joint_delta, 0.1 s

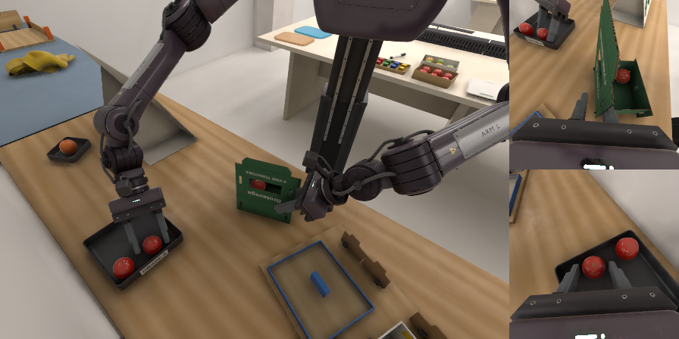R joints 43 41 -57 37 -43 18 -153, 615 -362 825, 46 45 -77, 70 -72 0, 55. L joints 45 20 -71 74 -51 -1 -154, 450 -94 886, -7 -70 -71, -100 10 0, 24. Torso joints 854. Base. Camera 848 -42 1373, -69 -22 -69, -32 95 2

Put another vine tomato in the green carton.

R499502501502499500500497 B500500500
